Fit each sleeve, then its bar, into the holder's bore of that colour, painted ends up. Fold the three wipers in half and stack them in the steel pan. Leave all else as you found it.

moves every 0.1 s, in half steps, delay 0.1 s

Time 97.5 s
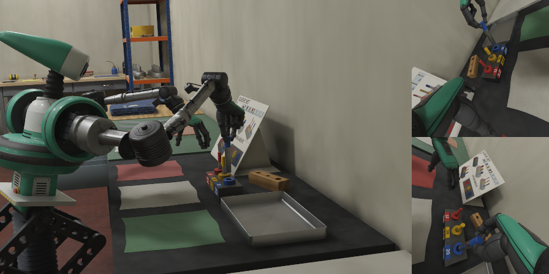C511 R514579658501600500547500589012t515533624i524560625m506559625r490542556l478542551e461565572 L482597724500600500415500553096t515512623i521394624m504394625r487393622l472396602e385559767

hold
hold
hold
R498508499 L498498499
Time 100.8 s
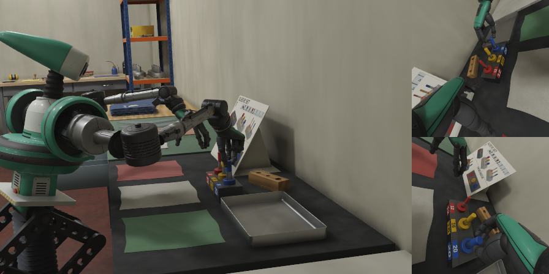C511 R513599658502600501547498588021t514528624i523564625m506564625r490543556l478542551e456564566 L482597724500600500415500553096t515512623i521394624m504394625r487393622l472396602e384559767

Ri500504500m501504500r500497505l501499503
Rr500497504l501499506
Rr500498504
Rr500500502l500499504
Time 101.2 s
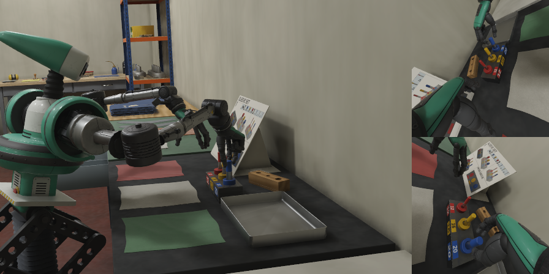C511 R514599658502600501547498588033t515523624i524571625m506571625r490540562l479540556e456564567 L482597724500600500415500553096t515512623i521394624m504394625r487393622l472396602e384559767

Rr500500502
hold
Rr500501501
Rr500501501
hold
R498494499
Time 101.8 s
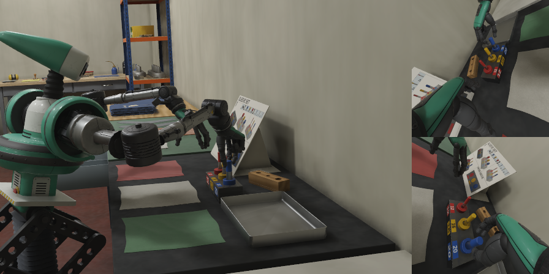C511 R514599658502600501547498588034t515523624i524571625m507571625r490540566l478539559e456564567 L482597724500600500415500553096t515512623i521394624m504394625r487393622l472396602e384559767

R498486499
R500470500
R500452500
R500436500
